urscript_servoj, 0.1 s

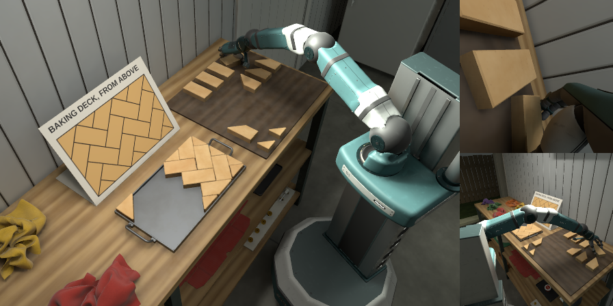R joints 89 66 55 13 -42, 59 -794 28, -40 -28 -87, 55 -84 1, 72, tips 15 3 124, 21 91 126, 4 90 126. Torso joints 639. Base. Camera 914 406 1114, -38 -53 -76, -83 56 3
servoj([1.5581, 1.1557, 0.9550, 0.2186, -0.7384])
rq_move(63)
set_thumb([0.015, 0.003, 0.124])
set_index([0.021, 0.091, 0.126])
set_middle([0.004, 0.090, 0.126])
set_torso([0.639])
set_base([0.000, 0.000, 0.0000])

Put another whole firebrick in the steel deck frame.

servoj([1.5579, 1.1616, 0.9433, 0.2317, -0.7356])
rq_move(71)
set_thumb([0.014, 0.005, 0.125])
set_index([0.022, 0.088, 0.126])
set_base([0.000, 0.000, -0.0002])
